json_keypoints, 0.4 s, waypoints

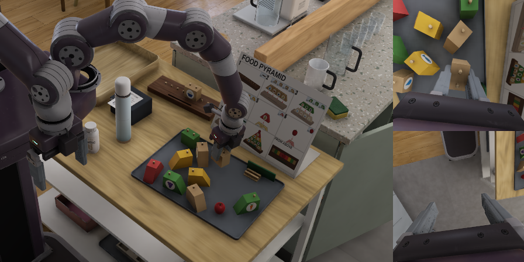R 343 -72 431, 0 0 -100, 0 100 0, 94. L 327 513 79, -17 4 -99, 20 98 0, 33. Base. Camera 1055 -531 1284, -47 59 -66, 74 67 7
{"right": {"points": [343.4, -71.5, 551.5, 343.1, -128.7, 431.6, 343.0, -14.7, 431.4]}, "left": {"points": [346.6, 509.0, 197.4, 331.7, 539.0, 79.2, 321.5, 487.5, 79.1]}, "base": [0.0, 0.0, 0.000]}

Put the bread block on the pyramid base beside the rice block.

{"right": {"points": [342.5, -71.1, 551.8, 342.4, -128.2, 431.8, 342.4, -14.2, 431.7]}, "left": {"points": [294.6, 544.2, 251.3, 268.0, 560.9, 133.2, 280.9, 516.2, 133.1]}}
